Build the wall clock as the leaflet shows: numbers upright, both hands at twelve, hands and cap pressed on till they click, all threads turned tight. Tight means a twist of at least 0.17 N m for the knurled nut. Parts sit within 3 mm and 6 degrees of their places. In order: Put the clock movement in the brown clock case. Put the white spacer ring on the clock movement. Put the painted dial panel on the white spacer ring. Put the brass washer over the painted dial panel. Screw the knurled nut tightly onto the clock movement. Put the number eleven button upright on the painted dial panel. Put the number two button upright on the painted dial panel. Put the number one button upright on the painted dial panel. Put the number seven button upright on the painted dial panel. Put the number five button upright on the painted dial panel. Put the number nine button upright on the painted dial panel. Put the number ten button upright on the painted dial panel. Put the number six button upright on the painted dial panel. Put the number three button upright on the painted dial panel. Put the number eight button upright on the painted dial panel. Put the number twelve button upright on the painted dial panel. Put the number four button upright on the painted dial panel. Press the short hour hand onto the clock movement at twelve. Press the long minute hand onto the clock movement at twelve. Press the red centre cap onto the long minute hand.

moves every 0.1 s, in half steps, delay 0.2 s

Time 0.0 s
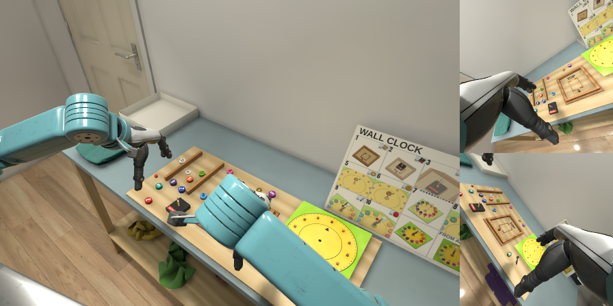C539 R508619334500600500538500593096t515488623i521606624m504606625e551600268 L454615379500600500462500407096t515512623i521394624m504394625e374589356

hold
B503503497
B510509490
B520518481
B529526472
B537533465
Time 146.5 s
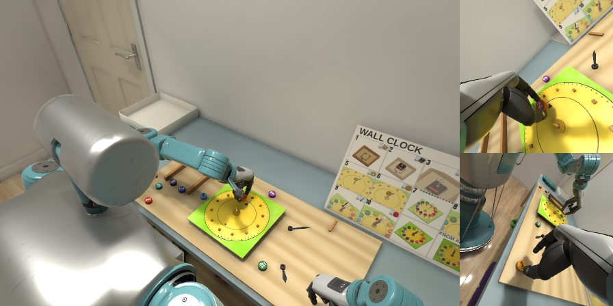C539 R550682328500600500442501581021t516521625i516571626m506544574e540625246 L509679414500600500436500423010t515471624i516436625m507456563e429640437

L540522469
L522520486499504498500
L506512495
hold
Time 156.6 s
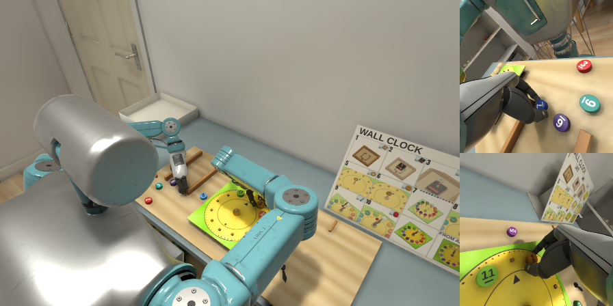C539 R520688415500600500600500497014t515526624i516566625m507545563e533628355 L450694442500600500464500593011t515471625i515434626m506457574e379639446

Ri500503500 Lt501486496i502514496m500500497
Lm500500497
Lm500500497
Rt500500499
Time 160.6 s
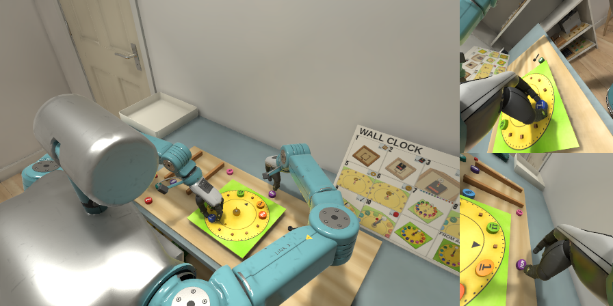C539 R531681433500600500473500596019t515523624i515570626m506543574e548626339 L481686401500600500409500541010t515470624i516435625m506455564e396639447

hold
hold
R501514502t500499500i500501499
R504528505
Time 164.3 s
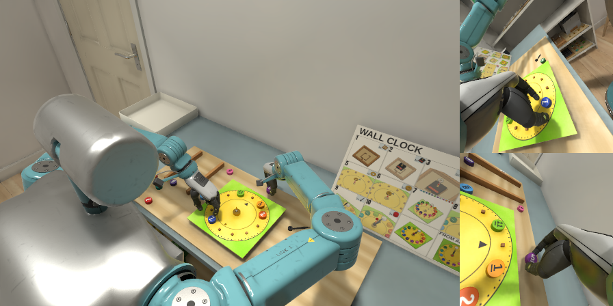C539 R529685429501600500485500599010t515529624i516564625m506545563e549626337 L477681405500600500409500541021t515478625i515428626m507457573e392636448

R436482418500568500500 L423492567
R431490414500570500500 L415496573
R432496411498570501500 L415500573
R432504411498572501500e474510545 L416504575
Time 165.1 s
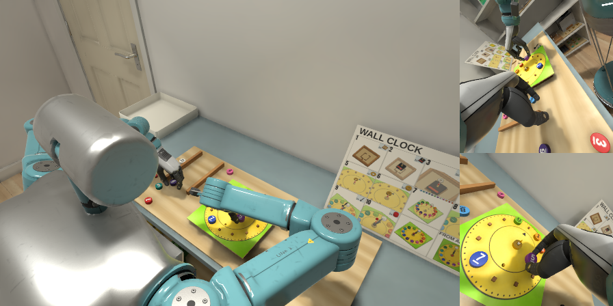C539 R502681395499600502571500570010t515529624i516564625m506545563e549627338 L444679433501600500409501540018t515477624i515429626m507457574e354628439

R482516476497518500500e480494526 L444508548
R494510489 L463506534
R498504497497502500500 L477504520
L489502509
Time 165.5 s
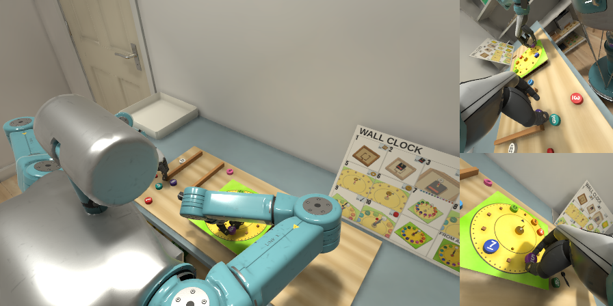C539 R497684387500600501584499554010t515529624i516564625m506545563e543626346 L430681445501600500409501541018t515477624i515429626m507457574e344625432

L495502504
hold
hold
hold
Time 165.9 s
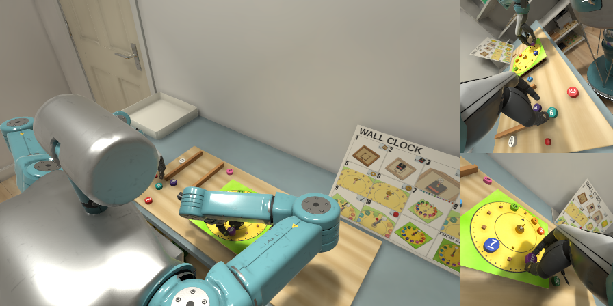C539 R497684387500600500584500554010t515529624i516564625m506545563e542626347 L428681447500600500409500541018t515477624i515429626m507457574e343624431

R501502502500498500500
R504506502500492500500e506486495
R504510502498490501500e506482495
R502510499e503490498
R500510500e500498500
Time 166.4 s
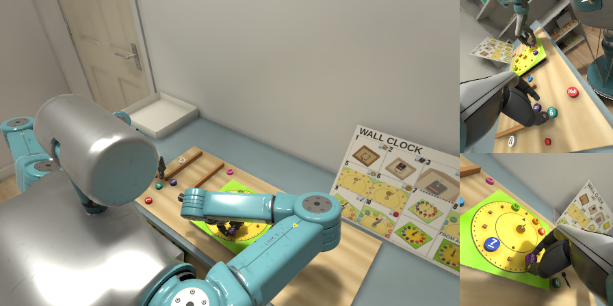C539 R497685387500600500582500557010t515529624i516564625m506545563e542625347 L428681447500600500409500541018t515477624i515429626m507457574e343624431

R500512500e498498501
R500512500e497498502 L500500500
hold
hold
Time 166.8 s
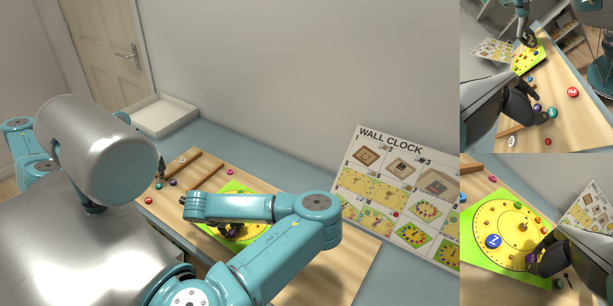C539 R497687387500600499581500558010t515529624i516564625m506545563e543623346 L428681447500600500409500541018t515477624i515429626m507457574e343624431

L500502500
L501514502t500502500i500499500
L502528503
L504542502498502501500
L501548502
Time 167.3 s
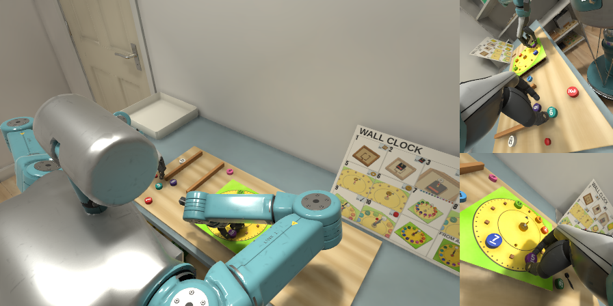C539 R497688387500600499581500558010t515529624i516564625m506545563e542623347 L428682447500600500409500541019t515477624i515429626m507457574e343624431

L501542502
L500532500
L500522500
L500512500
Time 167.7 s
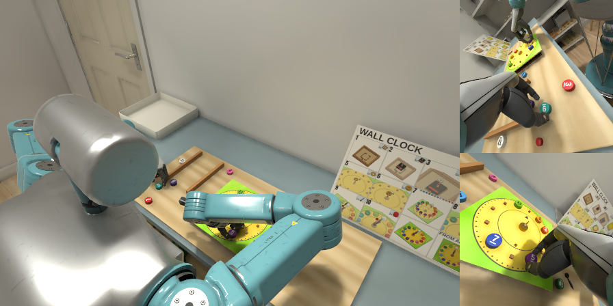C539 R497688387500600499581501558010t515529624i516564625m506545563e542623347 L429691447500600500409500541021t515478624i515428626m507457574e345627433

hold
hold
Rt502513496i501489497 L500500500
hold
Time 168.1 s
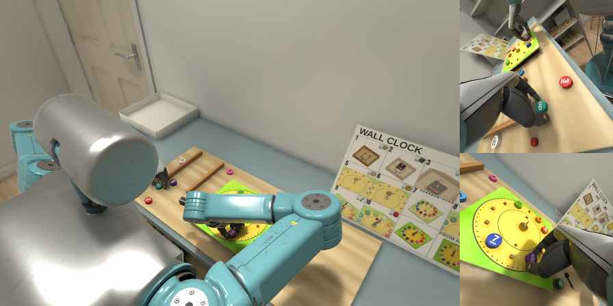C539 R497688387500600499581501558010t515529624i516564625m506545563e542623347 L429694447500600500409500541021t515478624i515428626m507457574e345628433

Rt502510497i501492498 Lt500497500i500504500
Rt500503499i501497499 Lt500495500i500506500
Rt499499500i501500500e498488504 Lt500495500i500506500
Rt499498500i500501500 Lt500495500i500506500
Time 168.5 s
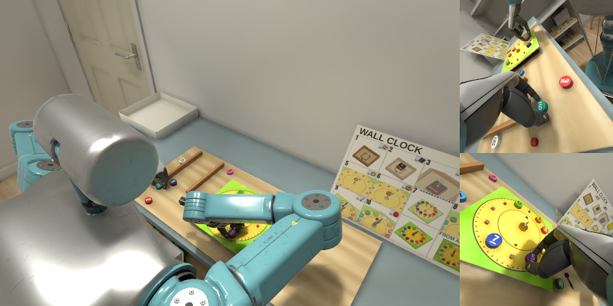C539 R497688387500600499581500558011t516529624i515565625m506545563e542623347 L429694447500600500409500541018t515477624i515430626m507457574e345628433

Rt499498500i500502500 Lt500496500i500505500
Rt500498500i500503500 Lt500499500i500503499
Rt500498500i500503500 Lt500495499i501507498m500500499
Lt501489497i502511496m500500497
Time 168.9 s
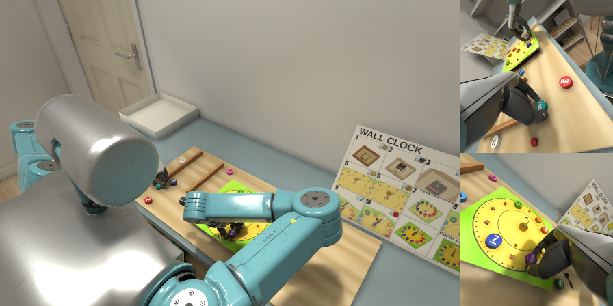C539 R497688387500600499581500558014t515526624i515566625m506545563e542622347 L429694447500600500409500541012t515473625i515435626m507457574e345628433

Ri500502500 Lt501486496i502513496
Re498490501 Lm500500497
Lt501486496i501513496m500500497
Re497488502 Lm500500497
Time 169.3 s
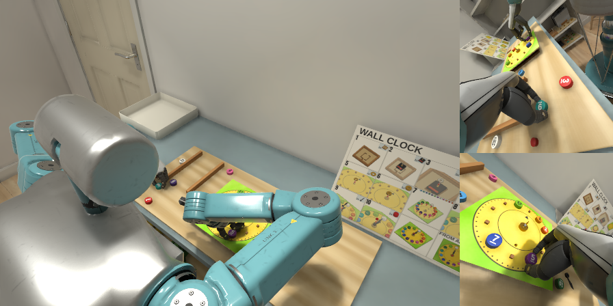C539 R497688387500600499581500558017t515525624i516568625m506545563e542622347 L429694447500600500409500541010t515472624i516437625m507457571e345628433

R500500500t500499500m500499503 Lm500500497
R500498500
R500494500 L500498500t501487497m500500497
R500486500m500500503 L500490500
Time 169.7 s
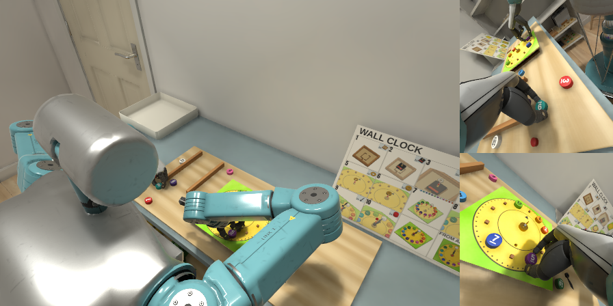C539 R497688387500600499581500558017t515524624i516569625m506544565e542619347 L429694447500600500409500541010t515472624i515437625m507456568e345628433

R503480500500496500500m500500505 L502480499m500500497
R511480501500482500500m500500506 L515470493500510500500
R521484504500466500500i499501501m500500505 L532466486500524500500
R529488505500448500500m500500502 L562470472500546500500m500499499
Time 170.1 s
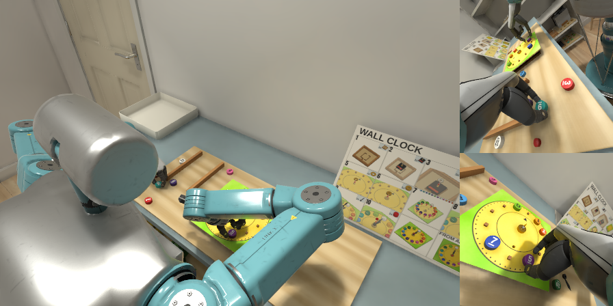C539 R498685387500600499580500560017t515524624i516569625m506543569e542618347 L429691447500600500409500542010t515472624i515437625m507456564e345627433

R535490503501436502500m500500502 L586476461500562500500e601524556
R541492501501422502500 L600482453500572500500
R543494497500412500500 L602488452500574500500
R538496491500408500500 L600492453500572500500
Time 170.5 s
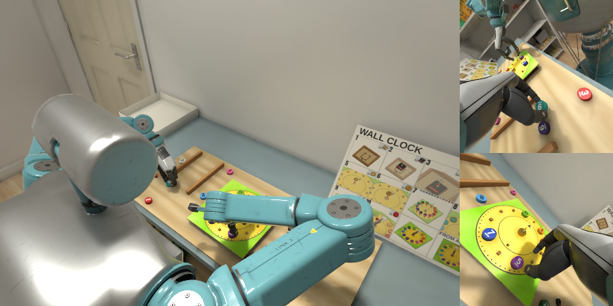C539 R504682388500600499550501587018t515524624i515571626m506543573e551613334 L443686440500600500430500572011t515472624i515437625m507456563e358631440

R534496489498410501500 L595494457500568500500
R529496488500422503500 L582496462502560499500e630502505
R520498487502436503500 L568498467502550499500
R517498487501444502500 L559498472502544499500
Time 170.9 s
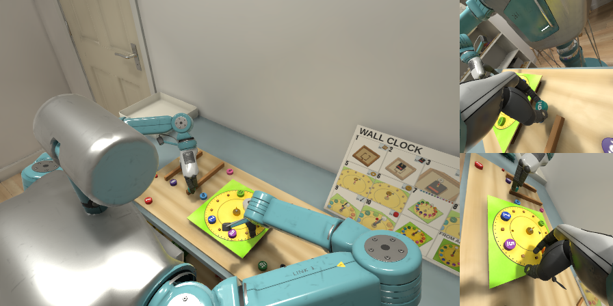C539 R512681386501600498486502599018t515524624i515571626m506543574e559609311 L464684431500600499476501597011t515472624i515437625m507455563e389636448

R517500487500444500500 L553498474500538500500
R515500483500442500500e507524479 L546498477501532502500
R511500481500442500500e511554479 L541500481503530500500
R510500474500436500500e509560485 L538500483502526499500
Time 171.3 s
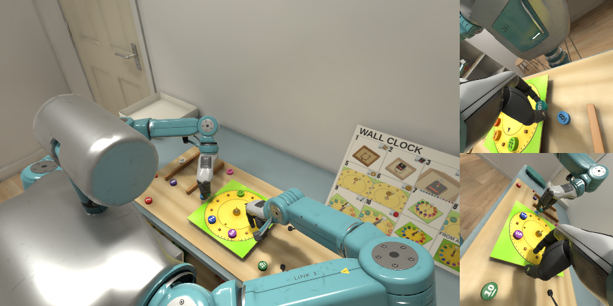C539 R516681383501600499447501585018t515524624i515571626m506543574e559605305 L477683425500600500507500600011t515472624i515437625m507455563e410635445

R510502467500420500500e504546502 L530500487500522500500
R508502458500408500500e501530514 L520500490500516500500
R502502450500404500500e498518527
R499502450500410500500e498510527
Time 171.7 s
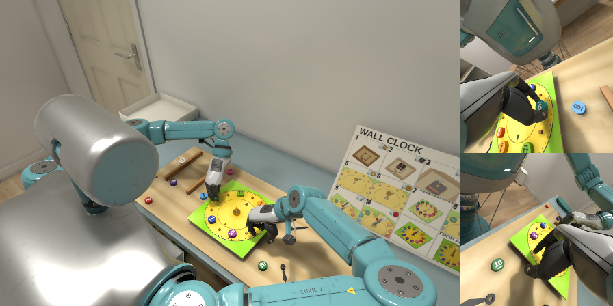C539 R518681377500600500412500547018t515524624i515571626m506543574e560616302 L484683422500600500525500597011t515472624i515437625m507455563e423634441

R499502456500424500500e496504528
R499502463499442498500
R498502474499460498500
R498502484499476498500
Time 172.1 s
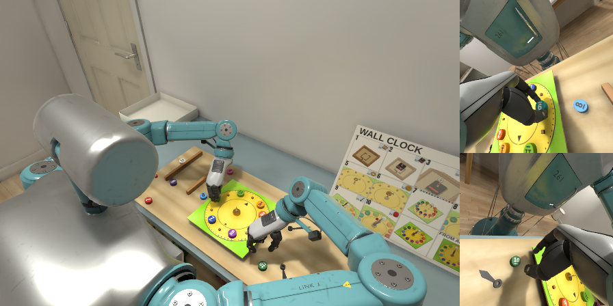C539 R518681367499600501401500488018t515524624i515571626m506543574e560619307 L484683421500600500527500596011t515472624i515437625m507455563e425634440

hold
hold
R499500498
hold
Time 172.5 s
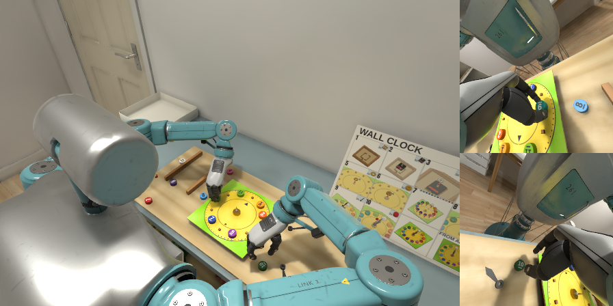C539 R518681365500600501404500474018t515524624i515571626m506543574e560619308 L484683421500600500527500596011t515472624i515437625m507455563e425634440

hold
hold
L503502500500494500500
L504506502500488500500
L504510502500488500500
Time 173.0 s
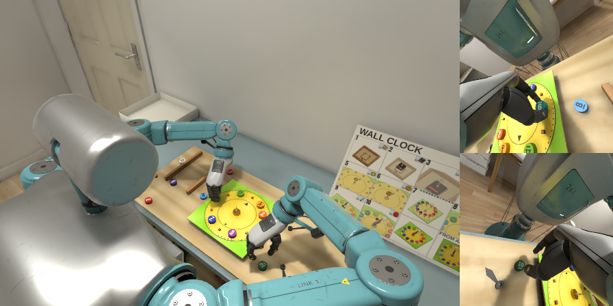C539 R518681364500600501403500474018t515524624i515571626m506543574e560619308 L484683421500600500527500596011t515472624i515437625m507455563e425634440

L500512500
L500512500
L500512500
L500512500
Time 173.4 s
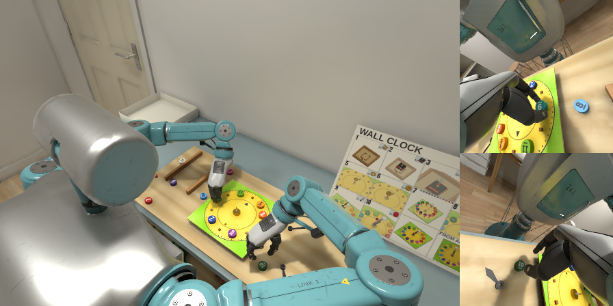C539 R518681364500600501403500474018t515524624i515571626m506543574e560619308 L485685421500600500520500598011t515472624i515437625m507455563e424635440

L500512500
hold
hold
L500500500
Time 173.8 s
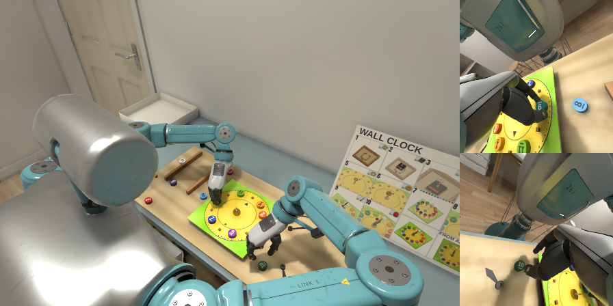C539 R518681364500600501403500474018t515524624i515571626m506543574e560619308 L485688421500600500520500598011t515472624i515437625m507455563e424637440

hold
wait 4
R500502500500492500500t500498501i500501500
R500504500500480500500
R501508502500466500500
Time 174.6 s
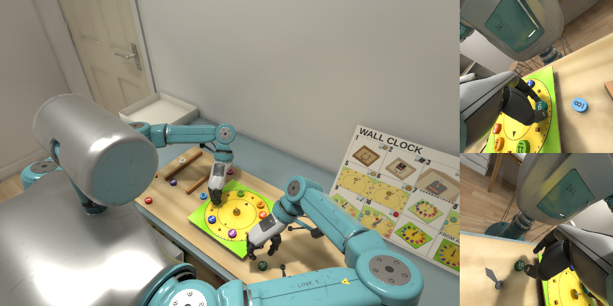C539 R518681364500600501404500473018t515524624i515571626m506543574e560619308 L485688421500600500520500598011t515472624i515437625m507455563e424637440

R501514502499452498500 Lt502486496i502512497
R501522502499436498500e485506559
R502528503499428498500e482506565
R501534502500448500500e484512548
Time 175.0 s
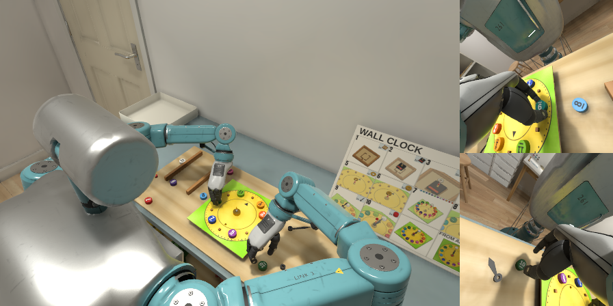C539 R518684365500600500415501447020t515522625i515572626m506543574e559620315 L485688421500600500520500598011t515472624i515437625m507455563e424637440

R500538500500474500500
R502534499
R500528500
R501516502
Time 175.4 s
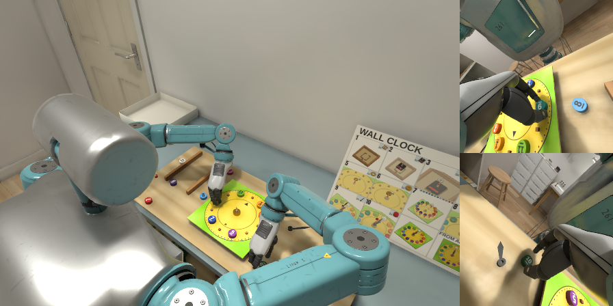C539 R518691365500600500437500423020t515522625i515572626m506543574e556623324 L485687421500600500520500598011t515472624i515436626m507455563e424637440

R500508500
R500504500500500500500
hold
hold
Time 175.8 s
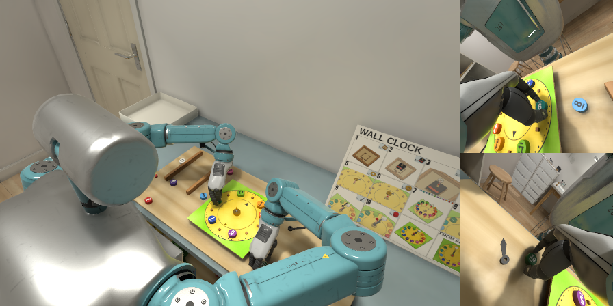C539 R518694365500600500437500423020t515522625i515572626m506543574e555625325 L485687421500600500520500598011t515472624i515436626m507455563e424637440

Rt500505500i500495500 Lt501490497i502510497
Rt500507500i500493500 Lt500497499i500503499
Ri500492500 Lt500501500i500499500
Rt500506499i500493499 Lt500501500
Ri501494499 Lt500501500i500498500
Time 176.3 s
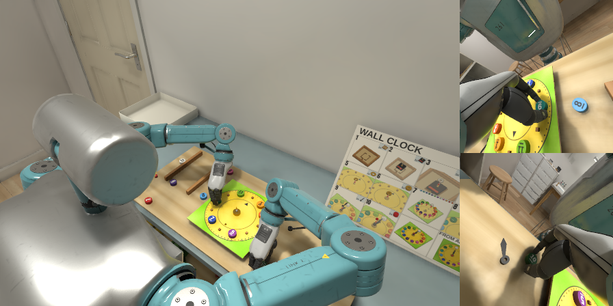C539 R518694365500600500437500423015t515526625i515569626m506543574e555625325 L485688421500600500520500598011t515472624i516436626m507455563e424637440

Rt501509497i502490497m500500498 Lt500502500i500497500
Rt501514496i502485495m500500497 Lt500504500i500493500m500500502
Rm500500497 Lt500504500i500493500m500501506
Rm500500497 Lt500502500m500502507
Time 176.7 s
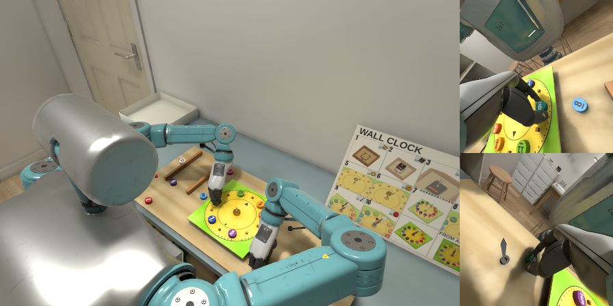C539 R518694365500600500437500423011t515528624i515565626m506543573e555625325 L485688421500600500520500598014t515474624i515434625m507455563e424637440

Rt502514496i502487496m500500497 Li499497500m499501507
Rm500500497 Lt500499500m499500505
hold
Rm500500497
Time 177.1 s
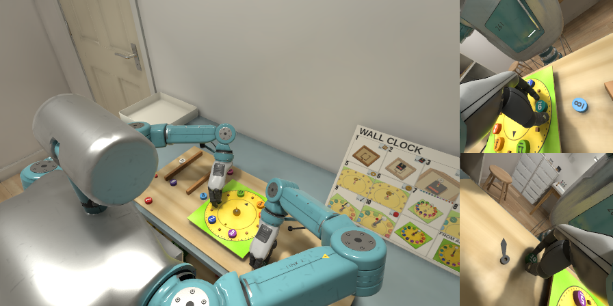C539 R518694365500600500437500423010t515528624i515564625m507543569e555625325 L485688421500600500520500598020t515478624i515428625m507457570e424637440

Lm500499501
Li500501500
Rm500500497 L500498500
R500498500 L500494500i500502500m500500501
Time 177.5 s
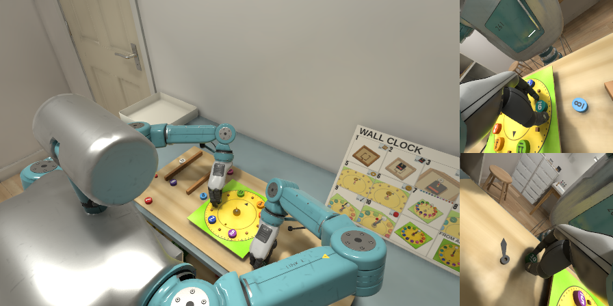C539 R518694365500600500437500423010t515529624i515564625m507544566e555625325 L485688421500600500520500598020t515477624i515427625m506457573e424637440

R500488500 L500486500
R500476503500502500500m500501499 L497482502
R494466515500518500500 L483478513
R489462529500538500500 L466480524
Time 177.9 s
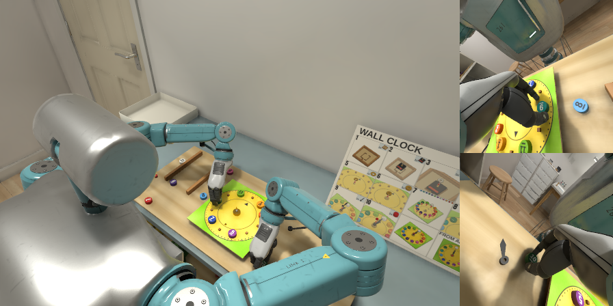C539 R518693365500600500437500423010t515529624i515564625m507544563e555625325 L485686421500600500520500598019t515477624i515429625m506457574e424636440

R481462547500564500500e502482496 L445484537i500501500
R476466564500584500500e502482496 L431488548498498501500
R472470572500594500500e504486492 L415492560
R472474572501596502500e504488489 L403498567500498500500
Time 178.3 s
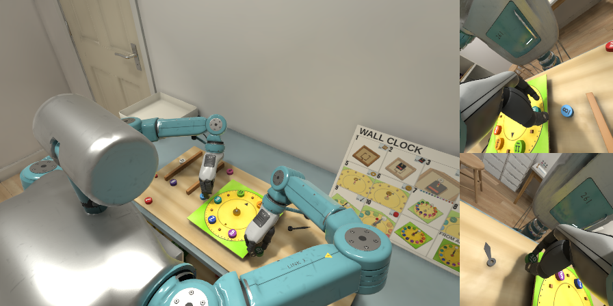C539 R515685373501600500414501449010t515529624i515564625m507544563e556622324 L476682428500600501520499598019t515477624i515429625m506457574e417634443

R472476572501596502500e505482486 L398500571500496500500
R472478572501596502500e501474494 L400500570
R472482572501594502500e497464502 L412502560
R472484572503592500500e491452512 L433502547
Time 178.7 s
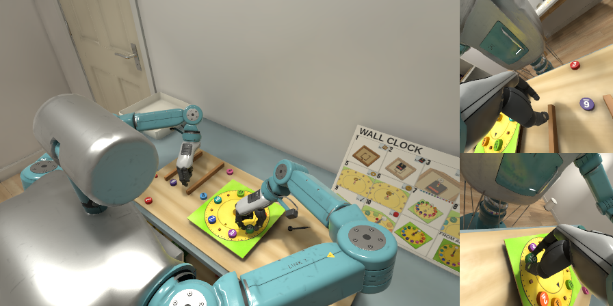C539 R509679388501600499401501517010t515529624i515564625m507544563e556618322 L455681442501600500517500599019t515477624i515429625m506457574e398633448

R473488564503582500500e481434525 L458502530
R478492553503570500500e468416534 L475502517500498500500
R481494547503564500500 L485502509
R482496542503558500500e448422548 L492500506
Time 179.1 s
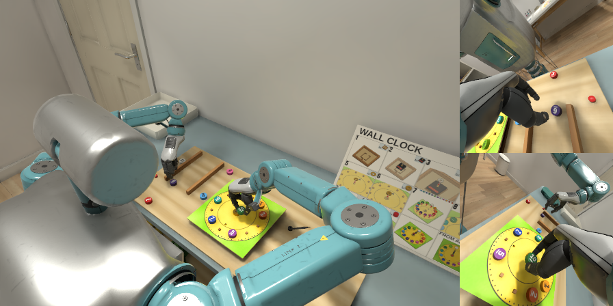C539 R504676402500600499431501572010t515529624i515564625m507544563e554608326 L443681451501600500517500599019t515477624i515429625m506457574e387632448

R482500539500552500500e463464541
R484500538500552500500e484510535
R484502545502560499500e488534537
R480506559502576499500 L500500500
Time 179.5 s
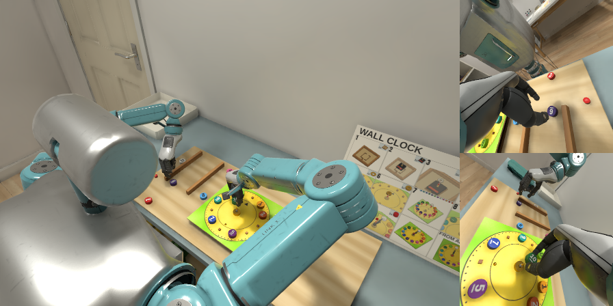C539 R500676411500600499465501594010t515529624i515564625m507544563e545594335 L441682452501600500516500599019t515477624i515429625m506457574e385632448

R475514565502584499500
R477522558503576500500
R482532542503556500500
R490534523502532499500e462524539
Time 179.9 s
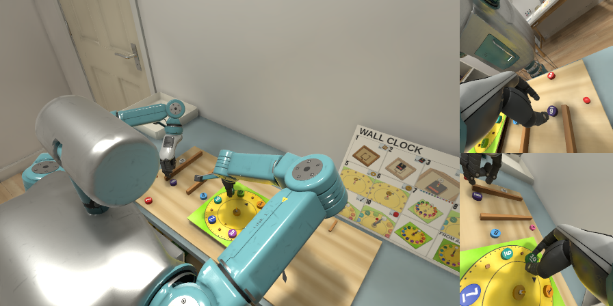C539 R495678423500600500519500598010t515529624i515564625m507544563e539600347 L441682452501600500516500599019t515477624i515429625m506457574e385633448

R496526511502514499500e481510517
Re494502505
hold
hold
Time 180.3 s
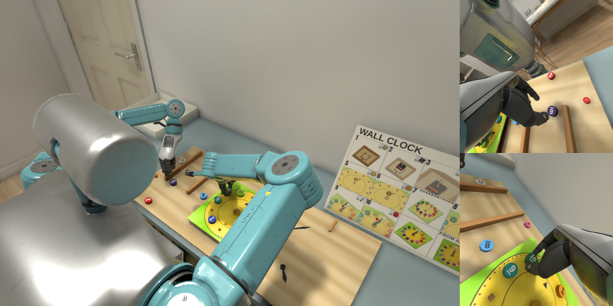C539 R494683428500600501539499592010t515529624i515564625m507544563e531605356 L441681452501600500516500599019t515477624i515429625m506457574e385632448

hold
hold
R500502500499502498500
R501506502497506500500
R501510502497508500500
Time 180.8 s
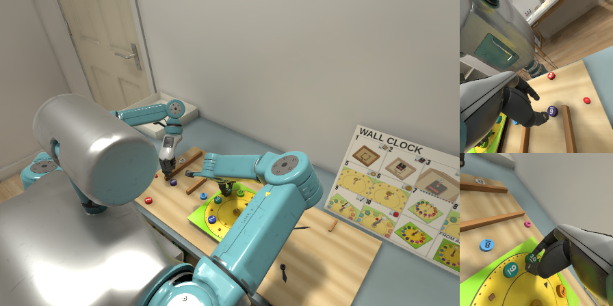C539 R494684428500600501539499592010t515529624i515564625m507544563e530605356 L441682452501600500516500599019t515477624i515429625m506457574e385632448

R501510502498506501500
R500512500
R500512500
R500512500
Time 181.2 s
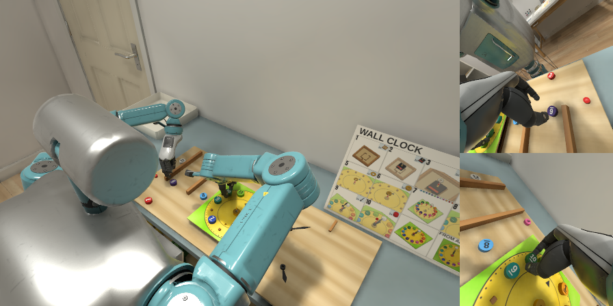C539 R494686428500600499543501590010t515529624i515564625m507544563e529606357 L441682452501600500516500599019t515477624i515429625m506457574e385632448

R500510500
hold
hold
L499514498500500503500t500502500i500499500
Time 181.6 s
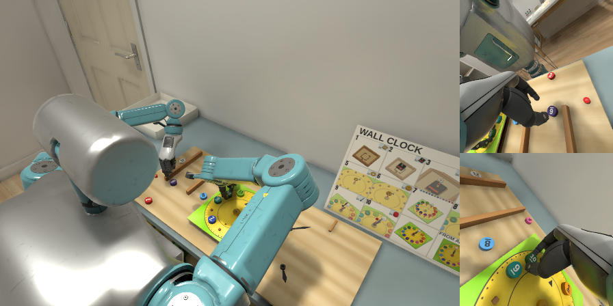C539 R494688428500600500543500590010t515529624i515564625m507544563e529608358 L441682452501600500516500599019t515477624i515429625m506457574e385632448

L500528497
L500540497t500501500
L500546497
L500542500
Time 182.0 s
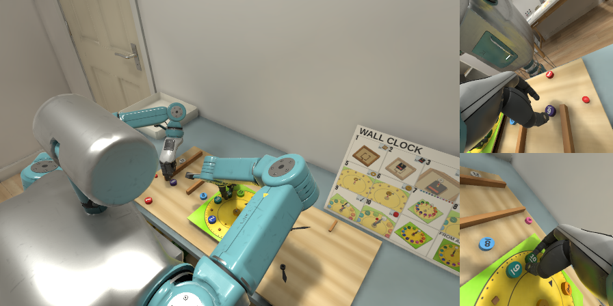C539 R494688428500600500543500590010t515529624i515564625m507544563e529608358 L441685451500600500516500599021t515478624i515428625m506457574e386633448

L500532500
L500520500
L500512500
hold
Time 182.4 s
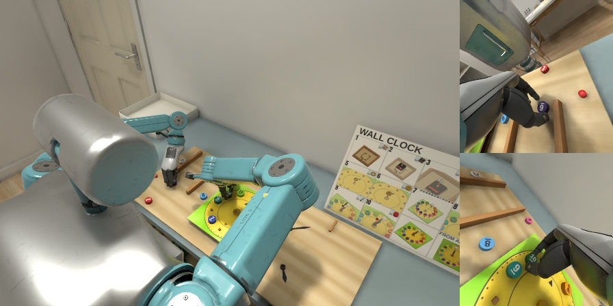C539 R494688428500600500543500590010t515529624i515564625m507544563e529608358 L441693451499600500516501599021t515478624i515428625m506457574e386637447

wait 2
Rt501507498i501494498 Lt500495500i500505500
Rt500499500i500499500 Lt500490500
Ri500501500 Lt500496500i500505500
Rt500499500i500502500 Lt500496500i500506500
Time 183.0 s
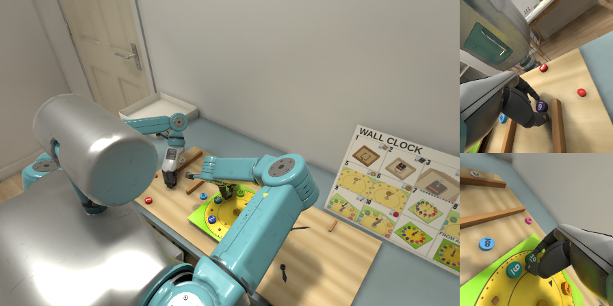C539 R494688428500600500543500590011t515528624i515564625m507544563e529608358 L441694451500600500516500599019t515477624i515429625m506457574e386638447

Rt500499500i500503500 Lt500501500i500501500
Rt500498500i500503500 Lt501495499i501505499m500500499
Rt500496500i500505500 Lt501490497i501509497m500500497
Rt500496500i500505501 Lt501487496i501512496
